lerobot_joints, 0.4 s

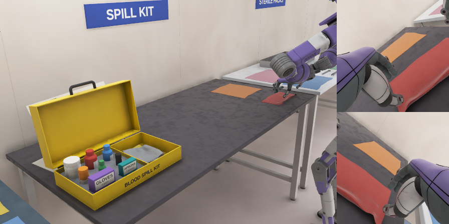R joints 59 51 -97 137 -21 -83 92, 349 -104 73, 31 2 -95, 95 10 31, 36, tips 15 22 124, 24 72 125, 6 73 125, -10 40 66. L joints 72 48 -113 136 -21 -83 101, 350 95 67, 32 -4 -95, -94 15 -32, 44, tips 15 -17 124, 24 -76 126, 6 -76 125, -10 -40 66. Torso joints 482. Base. Camera -400 1898 649, 64 -69 -35, -74 -67 -4
{"right_j1.pos": 58.8, "right_j2.pos": 51.2, "right_j3.pos": -97.0, "right_j4.pos": 136.9, "right_j5.pos": -21.3, "right_j6.pos": -82.9, "right_j7.pos": 92.1, "right_grip.pos": 37, "right_thumb_x.pos": 14.9, "right_thumb_y.pos": 21.6, "right_thumb_z.pos": 124.3, "right_index_x.pos": 23.6, "right_index_y.pos": 72.1, "right_index_z.pos": 125.3, "right_middle_x.pos": 6.0, "right_middle_y.pos": 72.7, "right_middle_z.pos": 125.0, "right_ring_x.pos": -9.9, "right_ring_y.pos": 40.0, "right_ring_z.pos": 65.6, "left_j1.pos": 72.5, "left_j2.pos": 48.5, "left_j3.pos": -113.0, "left_j4.pos": 135.5, "left_j5.pos": -21.0, "left_j6.pos": -83.2, "left_j7.pos": 100.8, "left_grip.pos": 46, "left_thumb_x.pos": 15.0, "left_thumb_y.pos": -17.4, "left_thumb_z.pos": 124.5, "left_index_x.pos": 23.6, "left_index_y.pos": -76.4, "left_index_z.pos": 125.7, "left_middle_x.pos": 6.2, "left_middle_y.pos": -76.4, "left_middle_z.pos": 125.2, "left_ring_x.pos": -10.2, "left_ring_y.pos": -40.0, "left_ring_z.pos": 65.8, "t1.pos": 482.0, "forward.pos": 0.0, "left.pos": 0.0, "turn_left.pos": 0.0}

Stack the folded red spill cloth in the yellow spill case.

{"right_j1.pos": 71.2, "right_j2.pos": 67.2, "right_j3.pos": -93.6, "right_j4.pos": 142.4, "right_j5.pos": 2.1, "right_j6.pos": -63.1, "right_j7.pos": 78.1, "right_grip.pos": 37, "right_thumb_x.pos": 15.0, "right_thumb_y.pos": 21.6, "right_thumb_z.pos": 124.3, "right_index_x.pos": 23.6, "right_index_y.pos": 72.7, "right_index_z.pos": 125.3, "right_middle_x.pos": 6.0, "right_middle_y.pos": 72.8, "right_middle_z.pos": 124.9, "right_ring_x.pos": -9.9, "right_ring_y.pos": 39.9, "right_ring_z.pos": 65.5, "left_j1.pos": 80.5, "left_j2.pos": 51.4, "left_j3.pos": -113.5, "left_j4.pos": 135.5, "left_j5.pos": -12.2, "left_j6.pos": -67.0, "left_j7.pos": 90.8, "left_grip.pos": 46, "left_thumb_x.pos": 15.1, "left_thumb_y.pos": -17.2, "left_thumb_z.pos": 124.5, "left_index_x.pos": 23.6, "left_index_y.pos": -76.4, "left_index_z.pos": 125.7, "left_middle_x.pos": 6.1, "left_middle_y.pos": -76.7, "left_middle_z.pos": 125.2, "left_ring_x.pos": -10.0, "left_ring_y.pos": -40.1, "left_ring_z.pos": 65.3, "t1.pos": 482.1, "forward.pos": -0.1, "left.pos": -0.1, "turn_left.pos": 0.0}
